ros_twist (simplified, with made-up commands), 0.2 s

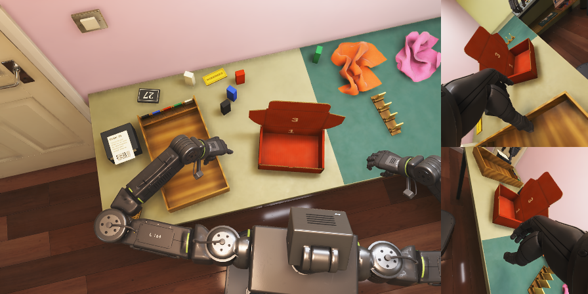R 371 -260 173, 0 0 -100, 50 87 0, 29, tips 12 19 104, 17 60 105, 4 60 105, -10 60 102, -23 62 92. L 372 260 172, 0 0 -100, -50 87 0, 59, tips 13 11 103, 13 -86 105, 5 -37 63, -8 -33 56, -18 -32 51. Base. Camera 0 159 1448, 30 7 -95, 10 -99 -5

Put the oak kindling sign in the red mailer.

right_twist: {linear: {x: 0.002, y: -0.001, z: -0.001}, angular: {x: 0.00, y: 0.00, z: 0.00}}
right_gripper: {position: 0.028}
right_thumb: {thumb_x: 0.000, thumb_y: 0.000, thumb_z: 0.000}
right_index: {index_x: 0.000, index_y: 0.000, index_z: 0.000}
right_middle: {middle_x: 0.000, middle_y: 0.000, middle_z: 0.000}
right_ring: {ring_x: 0.000, ring_y: 0.000, ring_z: 0.000}
right_little: {little_x: 0.000, little_y: 0.000, little_z: 0.000}
left_twist: {linear: {x: -0.076, y: 0.139, z: -0.018}, angular: {x: 0.00, y: 0.01, z: 0.46}}
left_gripper: {position: 0.050}
left_thumb: {thumb_x: 0.001, thumb_y: -0.034, thumb_z: -0.002}
left_index: {index_x: 0.000, index_y: 0.034, index_z: 0.007}
left_middle: {middle_x: 0.000, middle_y: 0.000, middle_z: 0.000}
left_ring: {ring_x: 0.000, ring_y: 0.000, ring_z: 0.000}
left_little: {little_x: 0.000, little_y: 0.000, little_z: 0.000}
cmd_vel: {linear: {x: 0.000, y: 0.000}, angular: {z: 0.00}}
